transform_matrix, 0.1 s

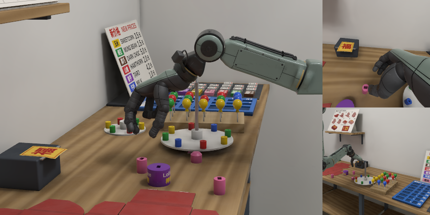R 554 114 955, 15 37 -92, 93 -38 0, 44, tips 20 24 148, 31 87 149, 8 88 150, -14 48 80. Base. Camera 135 1330 1324, 28 -93 -24, -96 -29 -2
matrix: 0.348 0.925 0.151 0.554 0.850 -0.379 0.366 0.114 0.396 0.001 -0.918 0.955; gripper: 0.044; thumb: 0.020 0.024 0.148; index: 0.031 0.087 0.149; middle: 0.008 0.088 0.150; ring: -0.014 0.048 0.080
base: 0.000 0.000 0.000

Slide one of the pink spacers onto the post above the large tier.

matrix: 0.346 0.925 0.156 0.551 0.846 -0.379 0.376 0.137 0.407 0.002 -0.914 0.927; index: 0.031 0.086 0.149
